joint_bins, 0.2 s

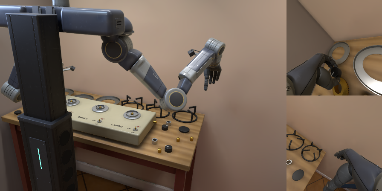R joints 80 53 -36 85 55 -94 -27, 421 -544 274, 0 0 -100, 100 0 0, 96, tips 15 -12 123, 21 106 124, 4 106 125, -13 107 122, -28 104 102. L joints 95 29 -90 102 2 -75 47, 429 410 84, -1 0 -100, -70 -72 0, 29, tips 15 -25 124, 24 -69 125, 6 -69 125, -10 -43 56, -22 -42 51. Torso joints 662. Base. Camera -706 -613 637, 87 32 -37, 36 -93 3

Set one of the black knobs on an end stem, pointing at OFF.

128 128 128 128 128 128 128 255 128 128 128 128 128 128 128 128 128 128 128 128 128 128 128 132 132 120 136 142 133 108 38 128 128 128 128 128 128 128 128 128 128 128 128 128 128 128 128 128 128 128
